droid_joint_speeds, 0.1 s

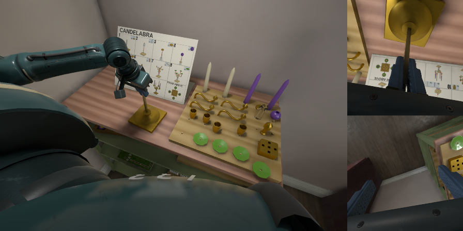R joints 122 70 -108 112 -76 98 -139, 395 -334 296, 0 0 -100, 0 100 0, 110. L joints 38 80 -45 120 67 -73 40, 429 373 151, 35 1 -94, -3 100 0, 8. Torso joints 485. Base. Head 31 50. Camera 97 41 549, 56 33 -76, 51 -86 0

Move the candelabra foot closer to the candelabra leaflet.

[-0.01, -0.03, -0.01, -0.02, 0.00, -0.01, 0.00, 0.00, -0.06, -0.03, -0.04, -0.02, -0.11, 0.08, 0.03, 0.82, 0.001, 0.000, 0.000, 0.00, 0.00, 0.00]
